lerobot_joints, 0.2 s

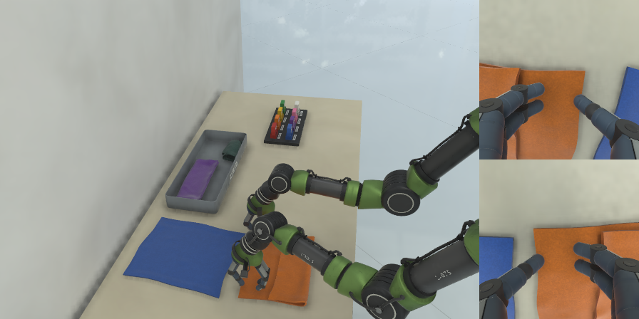R joints -6 26 68 7 -57 168, 683 -152 39, -5 -1 -100, -96 -27 5, 35, tips 0 -27 145, 12 26 146, -12 26 146. L joints -19 23 73 -20 -64 -146, 641 62 40, -5 -1 -100, 98 20 -5, 36, tips 0 27 146, 12 -26 146, -12 -26 147. Torso joints 658. Base. Camera 268 891 1080, 35 -75 -55, -92 -40 -4
{"right_j1.pos": -5.6, "right_j2.pos": 26.4, "right_j3.pos": 67.7, "right_j4.pos": 7.1, "right_j5.pos": -57.4, "right_j6.pos": 168.1, "right_grip.pos": 28, "right_thumb_x.pos": 0.0, "right_thumb_y.pos": -26.8, "right_thumb_z.pos": 145.4, "right_index_x.pos": 11.5, "right_index_y.pos": 25.6, "right_index_z.pos": 146.5, "right_middle_x.pos": -11.5, "right_middle_y.pos": 25.8, "right_middle_z.pos": 146.3, "left_j1.pos": -18.8, "left_j2.pos": 23.3, "left_j3.pos": 72.6, "left_j4.pos": -19.9, "left_j5.pos": -63.9, "left_j6.pos": -146.0, "left_grip.pos": 28, "left_thumb_x.pos": 0.0, "left_thumb_y.pos": 26.7, "left_thumb_z.pos": 145.6, "left_index_x.pos": 11.5, "left_index_y.pos": -25.9, "left_index_z.pos": 146.3, "left_middle_x.pos": -11.5, "left_middle_y.pos": -26.0, "left_middle_z.pos": 146.6, "t1.pos": 658.2, "forward.pos": 0.0, "left.pos": 0.0, "turn_left.pos": 0.0}

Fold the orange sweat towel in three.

{"right_j1.pos": -5.7, "right_j2.pos": 28.1, "right_j3.pos": 64.7, "right_j4.pos": 7.1, "right_j5.pos": -56.4, "right_j6.pos": 167.9, "right_grip.pos": 28, "right_thumb_x.pos": 0.0, "right_thumb_y.pos": -27.4, "right_thumb_z.pos": 145.5, "right_index_x.pos": 11.5, "right_index_y.pos": 26.0, "right_index_z.pos": 146.4, "right_middle_x.pos": -11.5, "right_middle_y.pos": 26.8, "right_middle_z.pos": 146.2, "left_j1.pos": -18.4, "left_j2.pos": 24.7, "left_j3.pos": 69.9, "left_j4.pos": -19.7, "left_j5.pos": -62.9, "left_j6.pos": -146.0, "left_grip.pos": 28, "left_thumb_x.pos": 0.0, "left_thumb_y.pos": 27.6, "left_thumb_z.pos": 145.5, "left_index_x.pos": 11.5, "left_index_y.pos": -26.6, "left_index_z.pos": 146.2, "left_middle_x.pos": -11.5, "left_middle_y.pos": -25.7, "left_middle_z.pos": 146.6, "t1.pos": 658.2, "forward.pos": 0.0, "left.pos": 0.0, "turn_left.pos": 0.0}
